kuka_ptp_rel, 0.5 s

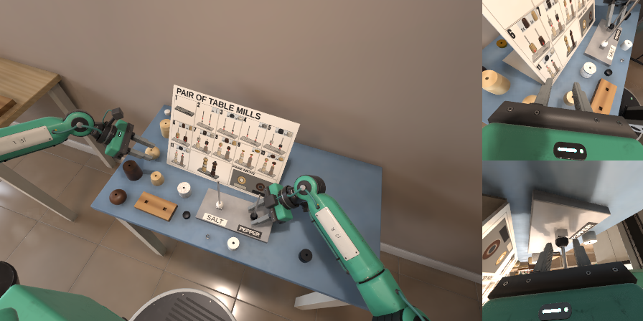R joints 63 33 -72 92 -69 80 -77, 524 -48 49, -43 56 -71, -79 -61 0, 39. L joints 60 84 -69 114 -62 45 -49, 531 347 127, 35 -66 -67, -88 -47 0, 40. Torso joints 580. Base. Camera 242 -109 806, 50 21 -84, 45 -89 4

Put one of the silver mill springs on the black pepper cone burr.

R: PTP_REL {A1 0.42, A2 4.67, A3 2.05, A4 2.11, A5 1.71, A6 0.72, A7 0.57}
R: GRIP(42.8)
L: PTP_REL {A1 0.02, A2 0.06, A3 0.01, A4 0.12, A5 -0.05, A6 -0.03, A7 0.08}
